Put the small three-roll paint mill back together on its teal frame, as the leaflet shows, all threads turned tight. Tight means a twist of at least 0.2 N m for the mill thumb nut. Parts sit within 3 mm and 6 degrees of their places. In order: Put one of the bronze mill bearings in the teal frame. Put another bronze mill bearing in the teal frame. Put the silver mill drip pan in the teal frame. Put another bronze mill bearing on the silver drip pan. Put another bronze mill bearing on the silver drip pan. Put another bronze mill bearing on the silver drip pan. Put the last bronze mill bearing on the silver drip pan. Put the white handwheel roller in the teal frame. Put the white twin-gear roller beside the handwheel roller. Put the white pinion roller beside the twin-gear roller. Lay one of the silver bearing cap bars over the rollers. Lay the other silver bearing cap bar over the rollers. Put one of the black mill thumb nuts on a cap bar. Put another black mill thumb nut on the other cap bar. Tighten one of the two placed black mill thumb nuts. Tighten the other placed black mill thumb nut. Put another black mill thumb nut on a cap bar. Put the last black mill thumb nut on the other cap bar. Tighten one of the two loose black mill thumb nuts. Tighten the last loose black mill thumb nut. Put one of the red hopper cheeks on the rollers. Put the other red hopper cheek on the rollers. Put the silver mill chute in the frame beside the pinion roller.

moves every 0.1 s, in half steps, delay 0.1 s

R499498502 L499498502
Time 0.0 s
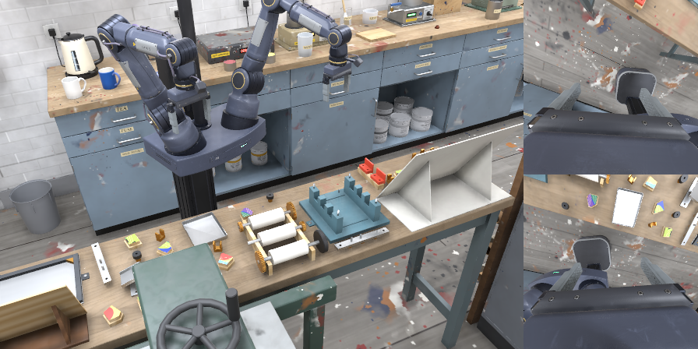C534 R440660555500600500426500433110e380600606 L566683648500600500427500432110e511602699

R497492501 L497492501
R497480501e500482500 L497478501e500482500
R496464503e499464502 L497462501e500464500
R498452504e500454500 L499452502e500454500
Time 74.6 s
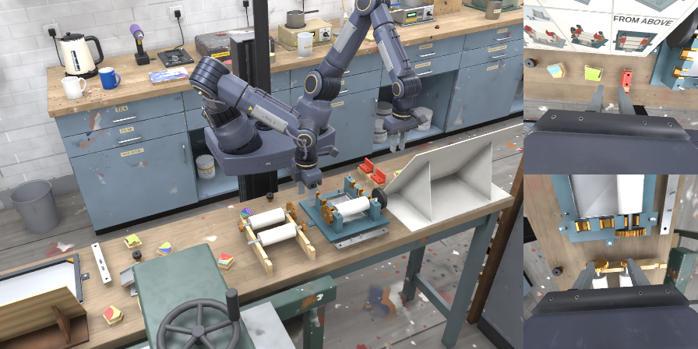C534 R524712524501600500537500407059e458613541 L610703578500600500407500462024e589593633

R392506494
R400512495500498500500
R420520496
R446524498
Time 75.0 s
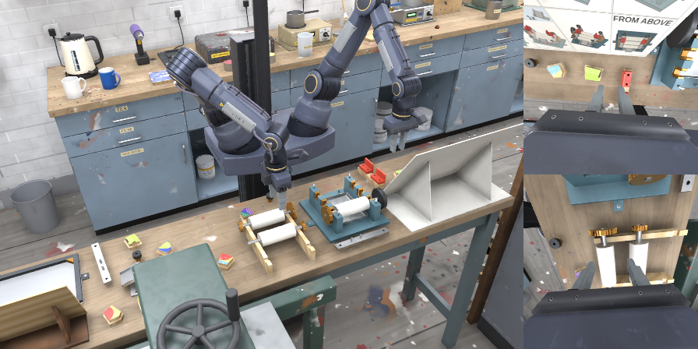C534 R502714523501600500538500407059e442609547 L610703578500600500407500462024e589593633

R474518500
hold
R498498502
hold
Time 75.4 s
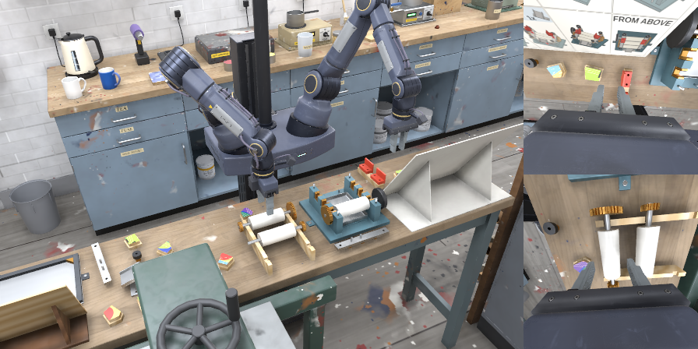C534 R494717522501600500538500408059e439609548 L610703578500600500407500462024e589593633

R500502502
R500524502
R498546502
R498556502500502500500
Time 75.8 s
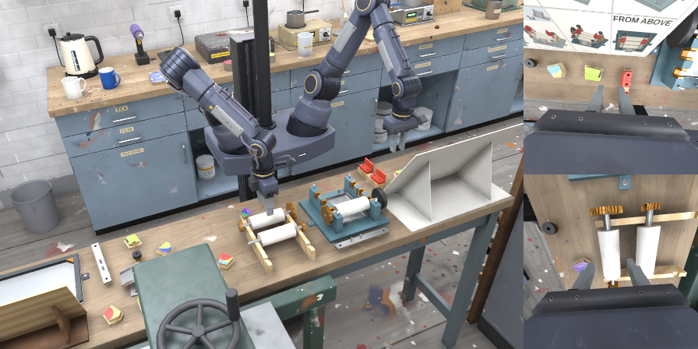C534 R494719522500600500538500408059e439610547 L610703578500600500407500462024e589593633

R500554502
R500542502500500500500
R500526502
hold
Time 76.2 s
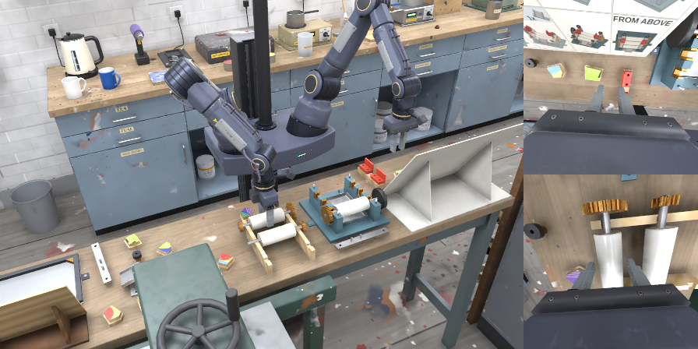C534 R494730522500600501538500407059e443615541 L610703578500600500407500462024e589593633

R498502502
hold
R498498502500500500460
R500498502500500500460
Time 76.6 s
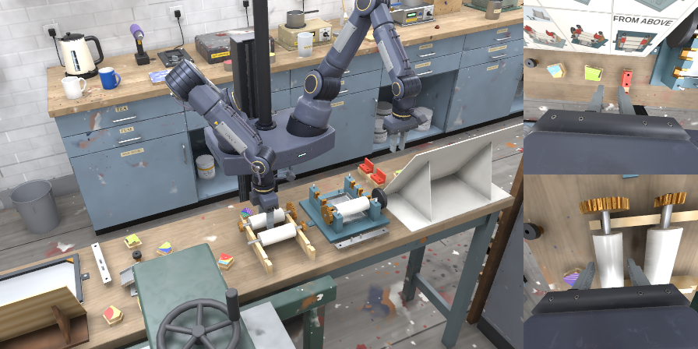C534 R494732522500600500538500407059e443616540 L610703578500600500407500462024e589593633

R500498502500500500460
hold
R500500502500500500460
R500500502500500500460
R500500502500500500490
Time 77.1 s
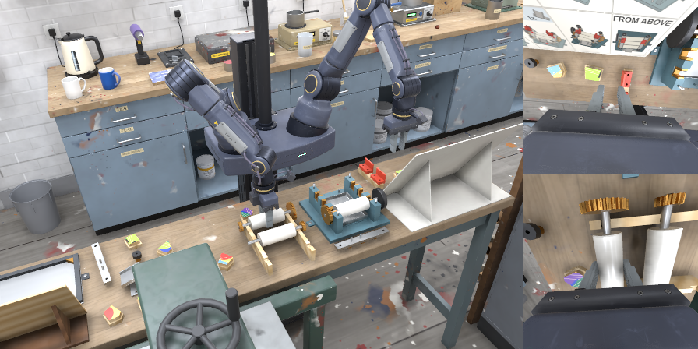C534 R494732522500600501538500407043e443616540 L610703578500600500407500462024e589593633

R500500502500500500490
R500500502500500500490
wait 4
R500472502498500500500
R504442503496500497500
R522414503487500494500e483452548
R539402508477500491500
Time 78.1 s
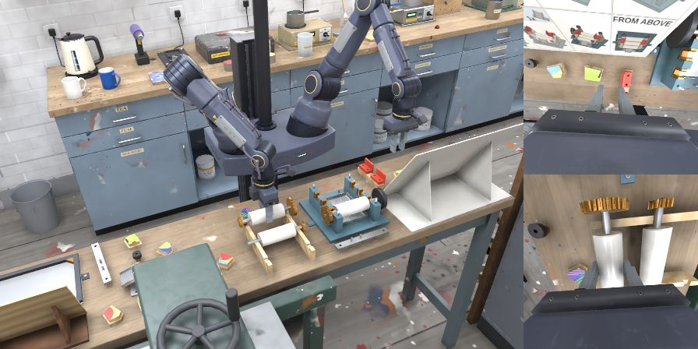C534 R495725523501600499538498407043e442613543 L610703577500600500407500462024e589593633

R569412512468500487500
R588438517464500485500
R604464521462500482500
R608478524462498482500e582490506
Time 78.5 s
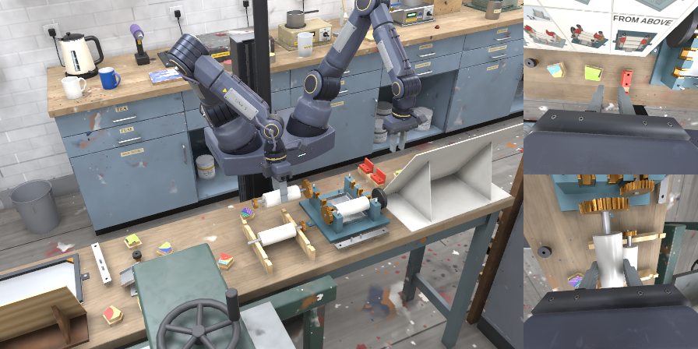C534 R510710525510596475536473411043e445602554 L610703578500600500407500462024e589593633

R609488526462498484500e594500493
R607490526462500484500e604510493
R607490526462500482500e610520494
R607490526462498482500
